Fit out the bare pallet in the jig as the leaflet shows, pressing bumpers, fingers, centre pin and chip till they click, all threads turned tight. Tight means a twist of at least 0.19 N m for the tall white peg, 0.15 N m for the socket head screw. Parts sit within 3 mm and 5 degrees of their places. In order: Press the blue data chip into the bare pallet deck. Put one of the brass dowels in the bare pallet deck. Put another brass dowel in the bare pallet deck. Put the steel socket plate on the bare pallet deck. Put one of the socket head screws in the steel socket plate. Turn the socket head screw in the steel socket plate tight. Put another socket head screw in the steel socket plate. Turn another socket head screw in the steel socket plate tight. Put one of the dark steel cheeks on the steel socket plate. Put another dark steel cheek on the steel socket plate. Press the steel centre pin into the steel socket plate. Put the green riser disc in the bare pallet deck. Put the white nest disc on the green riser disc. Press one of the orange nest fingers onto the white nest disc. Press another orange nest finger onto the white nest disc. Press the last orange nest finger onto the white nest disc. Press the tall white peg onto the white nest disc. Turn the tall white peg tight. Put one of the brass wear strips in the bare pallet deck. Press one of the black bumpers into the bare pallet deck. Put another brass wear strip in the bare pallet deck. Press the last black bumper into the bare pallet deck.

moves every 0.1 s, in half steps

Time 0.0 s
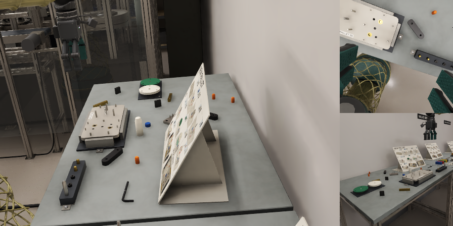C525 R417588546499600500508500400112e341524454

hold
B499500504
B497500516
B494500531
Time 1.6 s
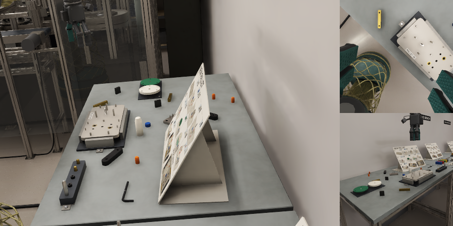C525 R404588617500600499551500414112e376524501

hold
hold
R523510492500498500460
R550524481500494500460
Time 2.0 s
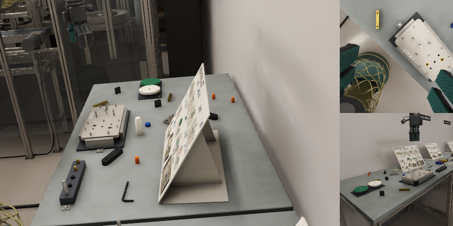C525 R407589616500600499552500415102e376525500

R575538470500490500460
R590548463500488500460e533546481
R599556460500488500468e537552479
R602566459501486498500e536552484
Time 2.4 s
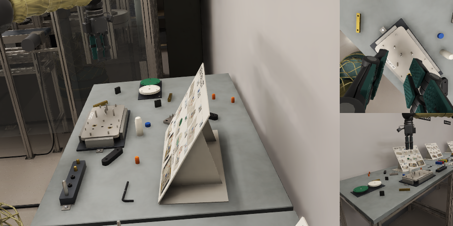C525 R427600608499600500560500420038e383534496

R602572459500486497500e534552487
R599578460500486497500e533552491
R593586465501486498500e533552494
R586592468501486498500e531550497
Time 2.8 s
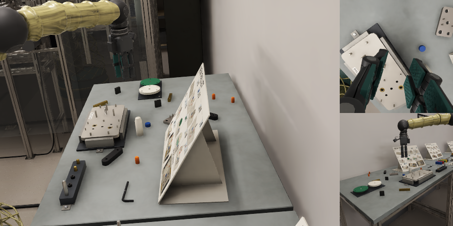C525 R446615601499600500567501426038e390545494

R578600469500486497500e532552500
R568604472500486497500e530554502
R554604479500488497500e528550502
R540594484501490498500
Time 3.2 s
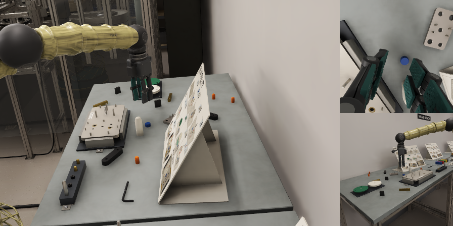C525 R462640594499600500575501433038e397556495

R523574492501492498500
R512554496500494497500
R504528501500496497500
R502508501501498498500
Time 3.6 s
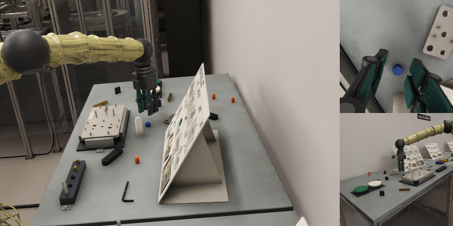C525 R465650593500600500577500436038e400561496

hold
R497498500
hold
hold
R498498503
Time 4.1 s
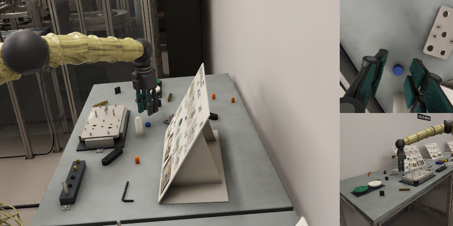C525 R465650593500600500577500437038e400561496

hold
R498498503
hold
hold
hold
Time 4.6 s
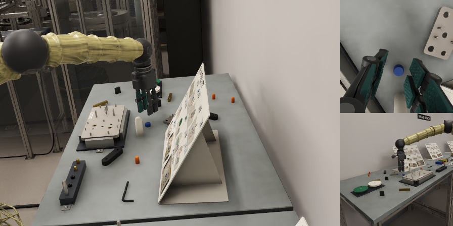C525 R464650593500600500577500437038e400561496

R502514494
R504530488e506520492
R503538485
R503538485
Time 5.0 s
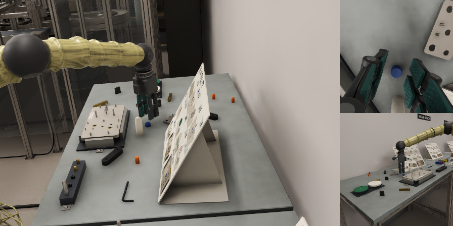C525 R465655591500600500577500437038e401564495

R501534491
R500532497
R499522502
hold
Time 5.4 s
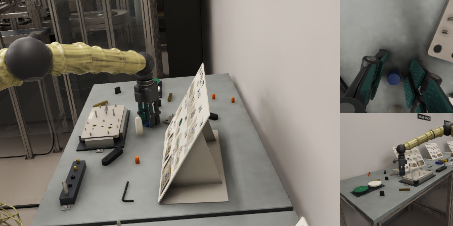C525 R465662590500600500577500437038e401566495

hold
hold
hold
R500500500500500500462
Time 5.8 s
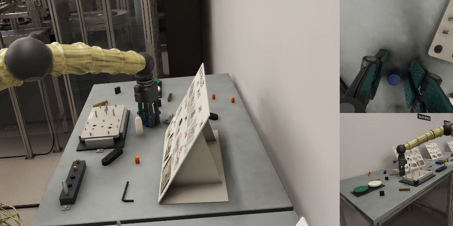C525 R465662590500600500577500437038e401566495

hold
hold
hold
R499496502
